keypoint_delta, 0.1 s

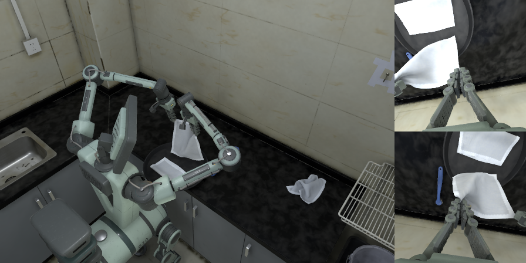R -19 1059 1148, 17 96 21, -76 0 65, 3. L -143 1060 1254, 17 96 20, -76 0 65, 2. Camera 2027, -1 68 74, 100 1 0

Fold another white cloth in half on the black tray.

R495528489504501495497501500 L496528490494501500501501495
